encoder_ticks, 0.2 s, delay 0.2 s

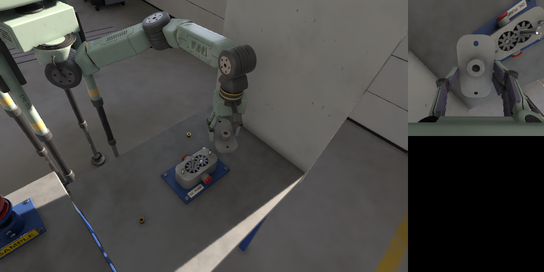R joints -48 111 88 70 71 99 23, 816 113 959, 0 0 -100, -73 -68 0, 68. Torso joints 589. Base. Camera 1012 -368 1501, -32 59 -74, 83 55 7
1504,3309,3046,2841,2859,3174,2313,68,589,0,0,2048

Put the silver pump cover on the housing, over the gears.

1560,3311,2985,2900,2858,3214,2664,56,589,0,0,2048
